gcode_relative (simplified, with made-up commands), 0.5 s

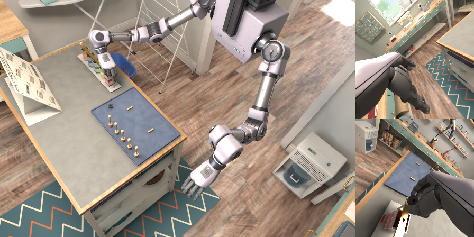R 535 -412 134, 0 0 -100, 1 100 0, 25, tips 14 26 125, 22 67 125, 5 66 126, -11 40 66, -27 37 59. L 592 425 292, 0 0 -100, -100 0 0, 96, tips 15 12 123, 26 -105 124, 5 -106 125, -16 -106 122, -40 -102 103. Base. Camera 958 645 1292, -40 -42 -82, -80 59 9

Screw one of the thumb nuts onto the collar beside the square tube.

T1 G91 G1 X0.4 Y-0.4 Z-0.2 A-0.1 B-0.1 C-19.5 S7.9
T1 M100 (thumb) 1.0 12.8 -2.9
T1 M100 (index) -0.2 -4.1 -1.4
T1 M100 (middle) 0.0 -5.4 -1.7
T1 M100 (ring) 0.0 0.1 -4.4
T1 M100 (little) 0.2 0.1 -3.6
